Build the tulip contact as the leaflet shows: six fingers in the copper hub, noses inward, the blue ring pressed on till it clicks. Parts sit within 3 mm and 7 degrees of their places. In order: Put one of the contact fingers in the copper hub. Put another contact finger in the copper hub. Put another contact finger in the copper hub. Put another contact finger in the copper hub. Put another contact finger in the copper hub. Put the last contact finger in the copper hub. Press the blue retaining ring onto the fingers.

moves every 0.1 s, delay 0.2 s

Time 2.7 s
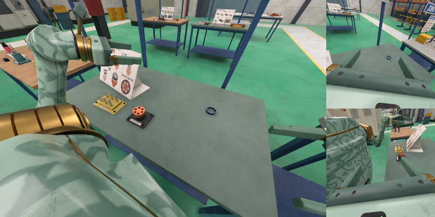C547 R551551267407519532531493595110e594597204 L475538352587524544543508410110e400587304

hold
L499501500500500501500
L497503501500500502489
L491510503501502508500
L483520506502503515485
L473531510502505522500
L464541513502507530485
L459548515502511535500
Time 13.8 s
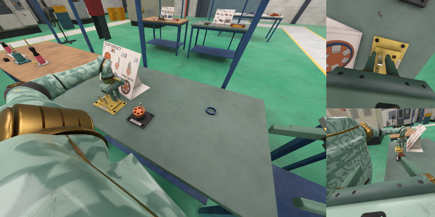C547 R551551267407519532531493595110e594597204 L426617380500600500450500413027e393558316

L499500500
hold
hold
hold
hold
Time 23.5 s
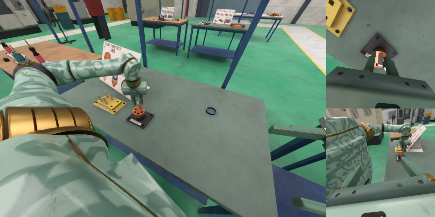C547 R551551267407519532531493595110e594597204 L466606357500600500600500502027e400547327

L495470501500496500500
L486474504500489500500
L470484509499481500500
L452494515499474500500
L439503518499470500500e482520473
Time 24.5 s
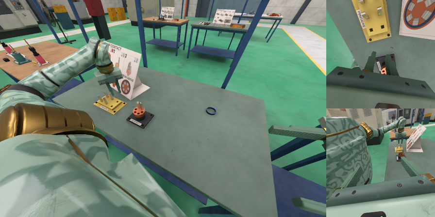C547 R551551267407518532531493595110e594597204 L428597370502600499577499564027e389558310

L469522508500481501500e499508494
L486517504501490501500
L495512501
L498506500
L499503500
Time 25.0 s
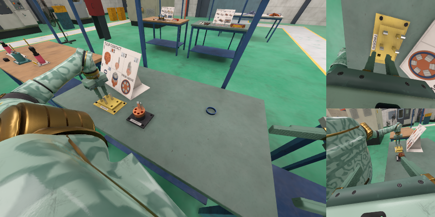C547 R551551267407519532531493595110e594597204 L411608375501600499550500587027e388562307

L500501500
hold
hold
L500503500
L500508500
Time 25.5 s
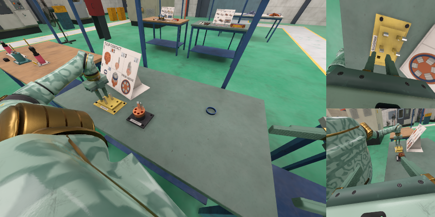C547 R551551267407519532531493595110e594597204 L411609375501600500550500587027e388562307

L501513500e499497500
L501516500500499500500e500499501
L500514499
L500510499
hold
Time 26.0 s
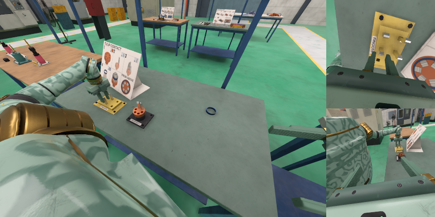C547 R551551267407519532531493595110e594597204 L411617375501600499549500587027e388563307

hold
hold
L499500500500500500473
hold
hold
hold
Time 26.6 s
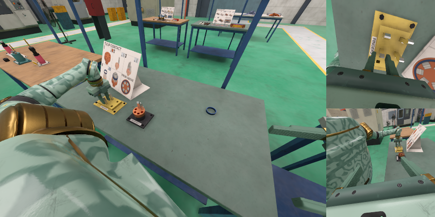C547 R551551267407519532531493595110e594597204 L411617375501600500549500587011e389564307

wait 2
L500492499
L501482499500502500500
L506470497500511500500
L513462493500521500500
L525462485500535500500
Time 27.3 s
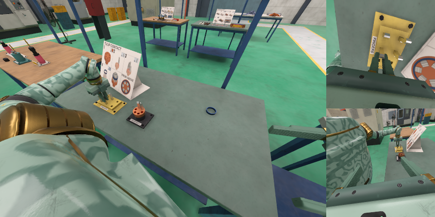C547 R551551267407519532531493595110e594597204 L411612375501600500552500585011e388560307

L537469478499546500500
L545482474499552500500
L549494471499554500500e503498506
L551500470499555500500
L551501470500555499500e507499512
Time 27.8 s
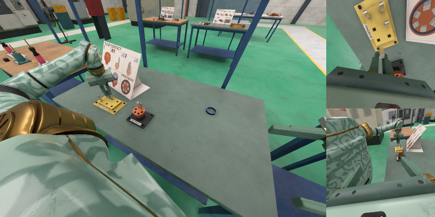C547 R551551267407519531531493595110e594597204 L431597363499600500599501514011e387554308

L549503471499554499500e508497515
L545504473499552499500e510493518
L536505479500545499500e510493516
L525505485500536499500e507498511
L512504491499522499500
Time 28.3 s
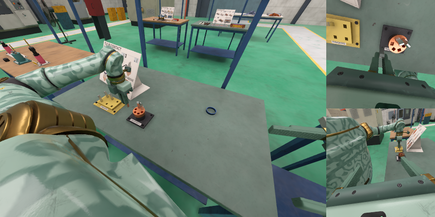C547 R551551267407519532531493595110e594596204 L454599349499600500572501431011e392551317

L505503497500509499500
L501501499500502499500
L500500499
hold
hold
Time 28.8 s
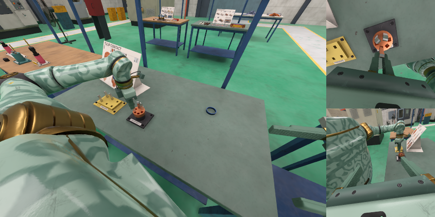C547 R551551267407519532531493595110e594596204 L459600346500600500551500414011e393551318

hold
L500499500500501500500
L500500501
L500503501500501500500
L500505500
L500507499
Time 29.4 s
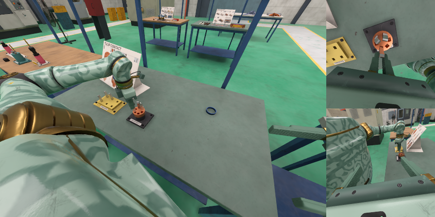C547 R551551267407519532531493595110e594597204 L459601347500600500550499413011e393551318

L500509499
L500508500
L500507500
L500504500
L500502500
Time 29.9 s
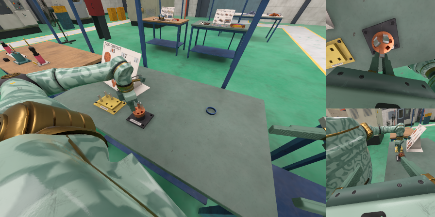C547 R551551267407519532531493595110e594597204 L460606347500600500550499413011e393551318

hold
hold
L500501500500500500516
hold
hold
L499500499
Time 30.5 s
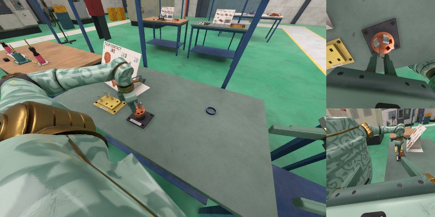C547 R551551267407519532531493595110e594597204 L460606347500600500550500413027e393551319

L499499499
L500495499
L500490500
L500480500
L499471501500502500500
